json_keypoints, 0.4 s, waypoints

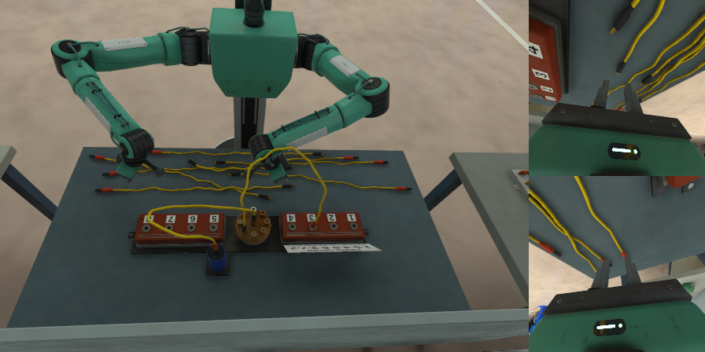R 558 -424 124, -10 -41 -91, 97 -26 0, 28. L 541 111 101, -13 43 -89, -96 -29 0, 28. Base. Camera 1135 -39 945, -58 8 -81, 4 100 7
{"right": {"points": [570.6, -375.0, 233.0, 534.6, -417.9, 124.1, 581.4, -430.3, 124.3]}, "left": {"points": [557.4, 59.3, 208.8, 518.3, 103.6, 101.6, 564.7, 117.7, 101.4]}, "base": [0.0, 0.0, 0.000]}

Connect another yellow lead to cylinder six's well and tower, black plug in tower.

{"right": {"points": [540.1, -416.3, 139.6, 518.3, -501.3, 54.3, 566.7, -500.3, 54.7]}, "left": {"points": [527.8, 8.1, 140.5, 499.2, 90.5, 54.6, 547.5, 92.9, 54.5]}, "base": [0.0, 0.2, 0.000]}
